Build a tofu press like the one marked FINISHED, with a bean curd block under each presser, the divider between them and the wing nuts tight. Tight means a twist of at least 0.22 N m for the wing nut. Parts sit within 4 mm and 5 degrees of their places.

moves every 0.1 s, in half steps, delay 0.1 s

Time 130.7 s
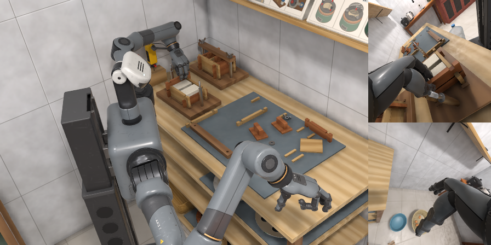C537 R551721437500600500600500497096t517487622i529606623m506607625r487540567e469736407 L466765699503600498445503584006t517466623i524443624m506444624r486457556e411697650

hold
hold
L500500500
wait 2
Lt501491497i500505498m500505498
Lt499500500i500501500m500501500
Lt500501500i500499500m500499500
Lt500501500i500498500m500498500
Lt500501500i500498500m500498500
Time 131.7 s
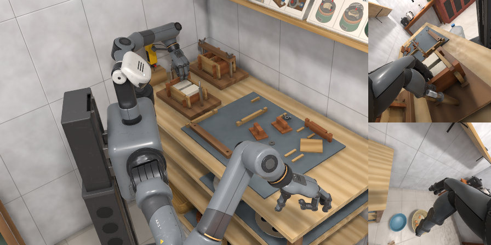C537 R551721437500600500600500497096t517487622i529606623m506607625r487540567e469736407 L466766699503600498445503584010t517469624i525442625m506443625r486457556e411697650

Lt500502500i500497500m500497500
Lt500504500i500495500m500494500r500502504
Lt500503500r500503506
Lt500501500r500502507
Lr500501506
L498498499r500500504
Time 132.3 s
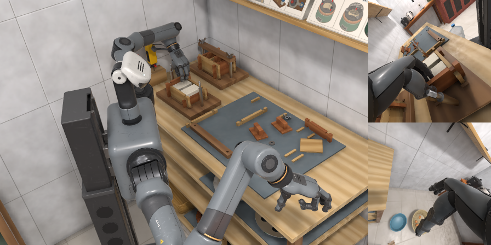C537 R551721437500600500600500497096t517487622i529606623m506607625r487540567e469736407 L466766699503600498445503584019t516472624i525436625m506436625r487460562e411697650

L498492499
L504478500r500500501
L513462499500498500500r500500501
L530450499500492500500
L555446498500486500500
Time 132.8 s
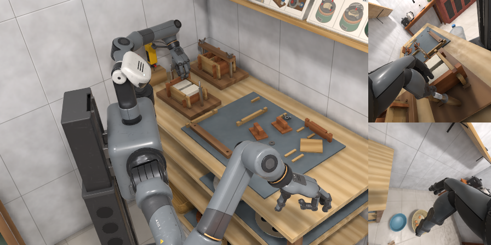C537 R551721437500600500600500497096t517487622i529606623m506607625r487540567e469736407 L467761699503600498445503583019t516472624i525436625m506436625r487460566e410697650

L581448496500482500500t500502500i500497500m500497500
L604456493500476500500
L612466481500472500500i500497500
L609474465500470500500
L602482445500470500500
